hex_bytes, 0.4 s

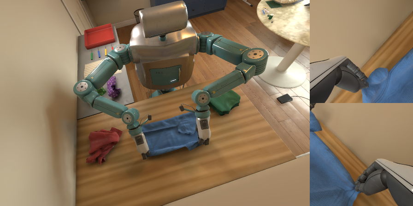R -130 771 198, 5 98 -20, 28 -21 -94, 0, tips 13 39 125, 21 48 125, 3 48 126. L 141 726 239, 3 98 -17, -13 17 98, 0, tips 16 -39 125, 22 -51 126, 4 -46 125. Base. Camera 818, -10 83 55, 99 12 0

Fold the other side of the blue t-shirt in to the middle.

7FF73279F6D480B802FFF800800800800800800800800800849A0172B925799643FFF800800800800800800800800800800800800
